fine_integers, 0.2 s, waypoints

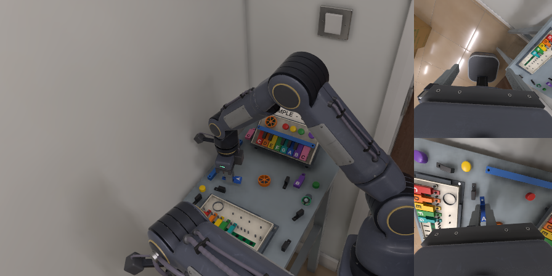R 451 -435 54, 1 0 -100, -17 -98 0, 10. L 444 38 264, 0 0 -100, 0 -100 0, 110. Base. Camera 324 285 901, 18 -71 -68, -98 -13 -12
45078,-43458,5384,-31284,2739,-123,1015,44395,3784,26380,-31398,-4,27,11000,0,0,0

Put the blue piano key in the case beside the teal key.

44319,-39545,5385,-30048,9116,-40,595,44404,3836,26375,-31413,-3,6,11000,-14,-31,11
